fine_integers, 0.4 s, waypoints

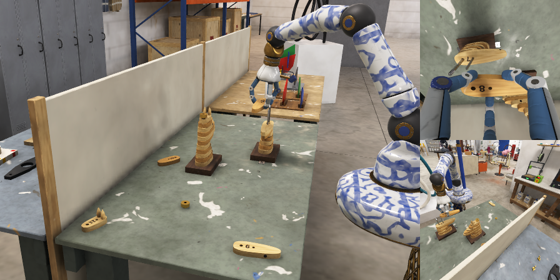R 519 -287 241, 12 -6 -99, 62 79 3, 53, tips 0 -34 147, 29 16 146, -31 17 147. Base. Camera 310 1185 627, 26 -90 -35, -96 -28 3
51893,-28692,24073,9834,28450,-284,5263,0,-3398,14663,2883,1606,14603,-3147,1737,14694,0,0,0

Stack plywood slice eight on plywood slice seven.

49812,-33811,25074,8416,30236,97,3786,0,-2783,14494,2346,1613,14478,-1877,798,14272,-1,1,-1
